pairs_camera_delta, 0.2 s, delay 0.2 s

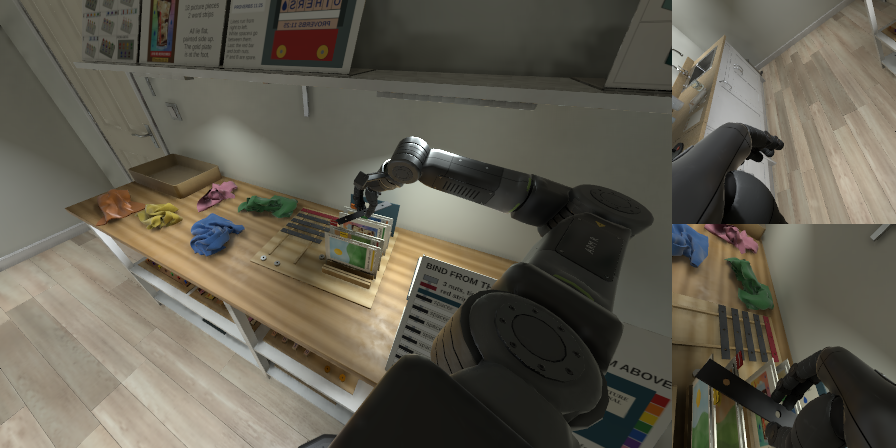R 83 -40 648, 0 75 67, -48 -59 65, 17, tips 15 29 124, 23 62 126, 6 62 126, -10 43 56, -22 42 51. L -474 301 64, 0 78 62, 96 18 -22, 96, tips 15 12 123, 21 -106 124, 4 -106 125, -13 -107 122, -28 -104 102. Base. Head -43 39. Camera 619, 0 -78 -62

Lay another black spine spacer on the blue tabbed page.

R: position x=+96 y=+40 z=-5 rotation rx=-0.7 ry=-12.5 rz=-8.0 grip=-15 thumb thumb_x=+1 thumb_y=+11 thumb_z=-3 index index_x=-1 index_y=-7 index_z=-2 middle middle_x=+0 middle_y=-6 middle_z=-2 ring ring_x=+0 ring_y=+0 ring_z=+0 little little_x=+0 little_y=+0 little_z=+0 | L: position x=+0 y=+0 z=+0 | base forward=+0 left=+0 turn_left=+0.0 | head pan=+0.2 tilt=+0.0
